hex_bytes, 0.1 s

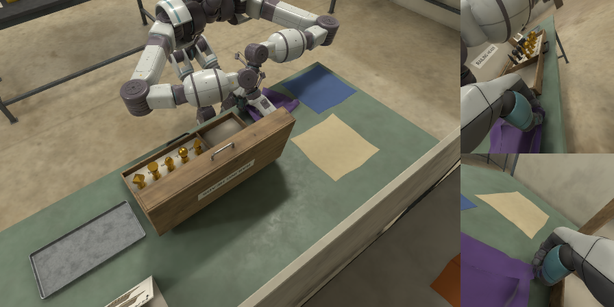R 130 1024 927, 1 100 -1, 68 -1 -74, 0, tips 20 52 150, 30 70 154, 6 68 152. L 21 1027 1073, 4 100 -3, 47 0 88, 0, tips 21 -48 152, 30 -67 156, 6 -64 154. Base. Camera 1056, -3 79 61, 100 4 0

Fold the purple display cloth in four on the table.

8008008008008008009237FB7AD80080083580080582A7FB80080080080080080092F8008427FD8027D47F98027DC7F8800800800
